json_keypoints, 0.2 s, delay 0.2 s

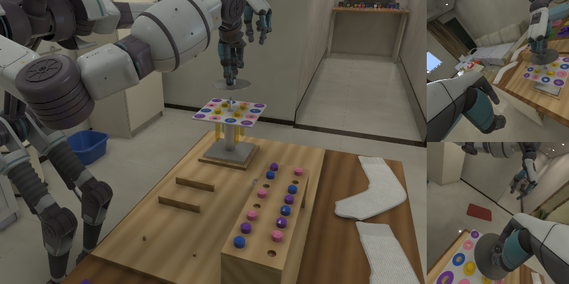R 704 171 282, 1 0 -100, -6 100 0, 7, tips 21 41 153, 23 82 154, 9 55 79. L 672 483 347, 1 0 -100, -91 42 -1, 17, tips 22 -32 153, 23 -85 155, 9 -54 93. Base. Camera 1095 -751 571, -39 80 -45, 90 44 -1
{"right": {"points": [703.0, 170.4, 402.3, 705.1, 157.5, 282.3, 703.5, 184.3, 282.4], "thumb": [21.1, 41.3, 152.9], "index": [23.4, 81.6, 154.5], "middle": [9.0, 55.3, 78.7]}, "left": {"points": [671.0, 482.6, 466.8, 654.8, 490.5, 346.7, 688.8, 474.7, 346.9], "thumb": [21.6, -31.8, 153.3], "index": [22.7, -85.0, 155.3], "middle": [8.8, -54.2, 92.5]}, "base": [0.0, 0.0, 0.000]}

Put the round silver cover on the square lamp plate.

{"right": {"points": [703.2, 170.6, 388.1, 704.0, 160.7, 268.1, 702.6, 180.7, 268.2], "thumb": [23.2, 60.0, 147.1], "index": [25.6, 63.9, 149.0], "middle": [9.1, 55.4, 78.7]}, "left": {"points": [671.6, 482.8, 466.3, 655.7, 490.5, 346.2, 689.0, 475.0, 346.4], "thumb": [21.7, -31.9, 153.3], "index": [22.7, -84.9, 155.2], "middle": [8.8, -54.3, 92.7]}, "base": [0.2, 0.2, 0.000]}
